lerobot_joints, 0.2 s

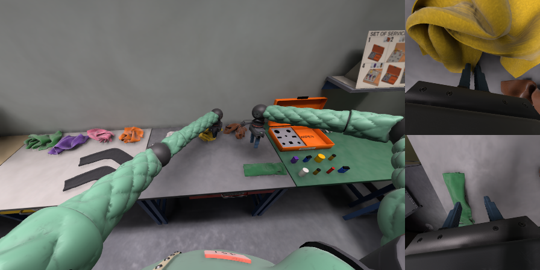R joints 78 60 -98 103 90 -84 -47, 689 -386 942, -26 1 -97, 97 0 -26, 51. L joints 57 -5 -63 47 46 -86 87, 906 -177 814, 0 0 -100, 66 -75 0, 10. Torso joints 818. Base. Head -5 44. Camera 148 -14 1580, 71 -6 -70, -9 -100 0
{"right_j1.pos": 77.9, "right_j2.pos": 59.8, "right_j3.pos": -97.8, "right_j4.pos": 102.6, "right_j5.pos": 89.9, "right_j6.pos": -83.8, "right_j7.pos": -47.1, "right_grip.pos": 47, "left_j1.pos": 56.8, "left_j2.pos": -5.1, "left_j3.pos": -63.0, "left_j4.pos": 47.1, "left_j5.pos": 46.0, "left_j6.pos": -85.8, "left_j7.pos": 87.0, "left_grip.pos": 9, "t1.pos": 818.1, "forward.pos": 0.0, "left.pos": 0.0, "turn_left.pos": 0.0, "pan.pos": -5.0, "tilt.pos": 43.9}

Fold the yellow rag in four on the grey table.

{"right_j1.pos": 77.9, "right_j2.pos": 59.8, "right_j3.pos": -97.8, "right_j4.pos": 102.6, "right_j5.pos": 89.9, "right_j6.pos": -83.9, "right_j7.pos": -47.1, "right_grip.pos": 47, "left_j1.pos": 56.5, "left_j2.pos": -4.9, "left_j3.pos": -63.0, "left_j4.pos": 47.4, "left_j5.pos": 46.1, "left_j6.pos": -85.8, "left_j7.pos": 86.9, "left_grip.pos": 7, "t1.pos": 817.9, "forward.pos": 0.0, "left.pos": 0.0, "turn_left.pos": 0.0, "pan.pos": -5.0, "tilt.pos": 43.9}
